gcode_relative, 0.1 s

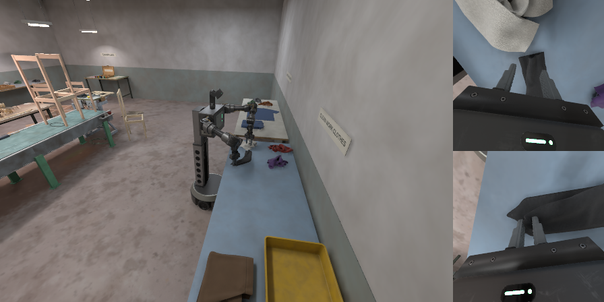R 382 -211 17, 0 0 -100, 62 78 0, 17. L 464 122 115, 0 0 -100, 96 -29 0, 50. Base. Camera 811 -1887 1180, -26 82 -50, 95 31 2

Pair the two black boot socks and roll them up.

T1 G91 G1 X1.7 Y0.8 Z0.7 A0.0 B0.0 C0.0 S11.2
